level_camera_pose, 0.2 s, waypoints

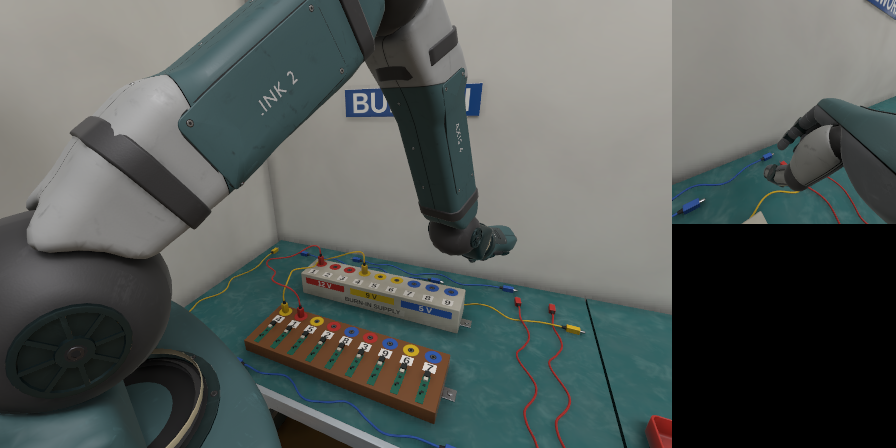R 293 355 621, 7 79 62, 97 -18 13, 14, tips 15 26 124, 15 67 125, 6 44 75. Base. Camera 508, -2 39 92, 100 6 0
R573589405507579562597482513014t500500500i500500500m500500500 B500500500

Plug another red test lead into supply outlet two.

R591599406512565575599492490014
